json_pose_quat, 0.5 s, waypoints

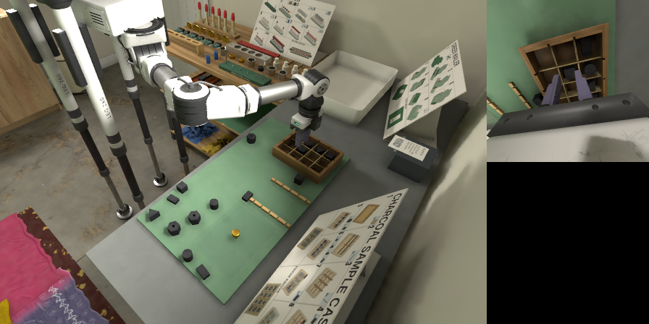R 763 155 877, 0 0 -100, 18 98 0, 28. Base. Camera 995 -563 1526, -38 58 -72, 82 56 2
{"arm": {"position": [0.763, 0.155, 0.877], "rotation": [0.000, 0.089, 0.996, 0.002], "gripper": 0.028}, "base": [0.000, 0.000, 0.000]}

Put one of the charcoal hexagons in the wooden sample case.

{"arm": {"position": [0.606, 0.118, 0.886], "rotation": [-0.001, 0.174, 0.985, -0.002]}}
